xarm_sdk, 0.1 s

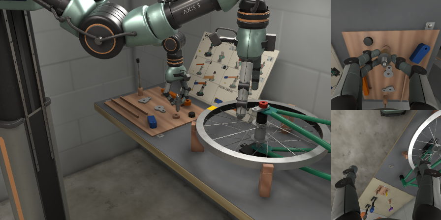R 619 -135 1159, 0 0 -100, 0 100 0, 126, tips 0 -75 146, 12 74 147, -12 74 147. L 310 375 887, 3 1 -100, -63 -78 -3, 21, tips 0 19 145, 12 -20 147, -12 -19 146. Base. Camera 681 -831 1461, -29 85 -44, 95 32 -2
right.set_servo_cartesian([619.3, -135.4, 1159.2, -179.9, -0.2, 179.9])
right.set_gripper_position(850)
right.move_thumb(0.0, -74.9, 145.6)
right.move_index(11.5, 73.6, 146.7)
right.move_middle(-11.5, 73.6, 146.7)
left.set_servo_cartesian([310.4, 375.5, 886.8, -178.4, -0.9, -39.2])
left.set_gripper_position(144)
left.move_thumb(0.0, 18.8, 145.3)
left.move_index(11.5, -20.4, 146.5)
left.move_middle(-11.5, -19.1, 146.1)
base.move(0.0, 0.0, 0.0)

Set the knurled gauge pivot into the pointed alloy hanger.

right.set_servo_cartesian([618.9, -135.9, 1159.3, -179.9, -0.1, 179.9])
left.set_servo_cartesian([331.3, 361.7, 919.9, -171.3, -6.9, -31.2])
left.set_gripper_position(42)
left.move_thumb(0.0, 7.2, 140.8)
left.move_index(11.5, -10.8, 143.5)
left.move_middle(-11.5, -10.1, 143.6)
base.move(-0.1, 0.1, 0.0)
